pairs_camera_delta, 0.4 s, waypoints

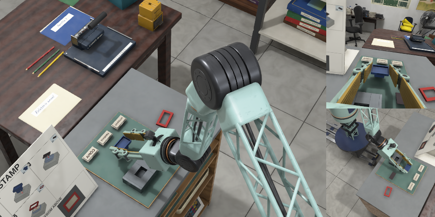R -140 122 1724, -68 -4 73, 57 -66 49, 66. Camera 1538, 0 -60 -80

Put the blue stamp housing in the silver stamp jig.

position x=+48 y=+39 z=-63 rotation rx=+0.0 ry=-0.1 rz=-0.1 grip=-16
